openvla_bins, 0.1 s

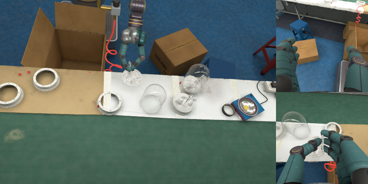R -49 -156 1393, -14 95 28, -97 -8 -21, 2, tips 0 -16 231, 37 7 233, 0 15 235, -37 8 233. L 170 -1023 2015, 17 98 8, -93 18 -32, 202, tips 0 120 232, 37 -117 234, 0 -117 234, -37 -117 234. Camera 2091, 16 -49 -86

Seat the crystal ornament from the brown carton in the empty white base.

116 138 123 125 131 138 0 128 128 128 128 128 128 128 128 128 128 128 128 128 128 128 128 128 128 255 128 128 128 128 128 128 128 128 128 128 128 128
